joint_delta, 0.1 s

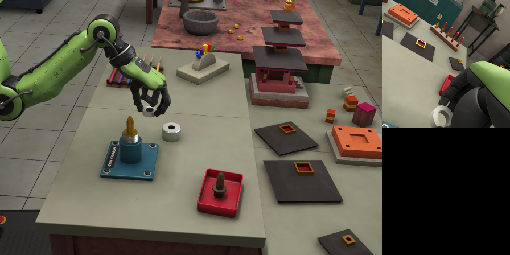R joints 15 10 118 -96 15, 518 -221 170, 1 0 -100, 97 -25 1, 28, tips 15 24 124, 24 67 125, 6 67 125, -10 42 56. Torso joints 820. Base. Camera 518 -1207 749, 9 84 -54, 100 -7 6

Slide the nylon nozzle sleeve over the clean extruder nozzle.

R478507585435514485t501511498i499494498m500495499r500500500 B500500500
